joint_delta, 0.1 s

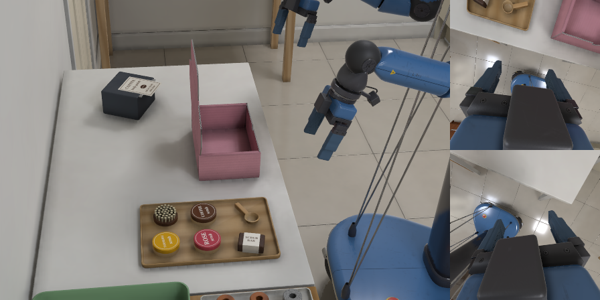R joints 21 -12 123 18 -99 -53, 396 -267 157, 29 21 -93, 59 -81 0, 94. L joints 9 -17 127 0 -89 0, 396 265 157, 35 5 -93, 15 -99 0, 94. Torso joints 785. Base. Camera 680 1564 1072, -4 -81 -58, -100 4 2

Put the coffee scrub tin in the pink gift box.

R492505494496501506500 L504507491502499498500 B510504503
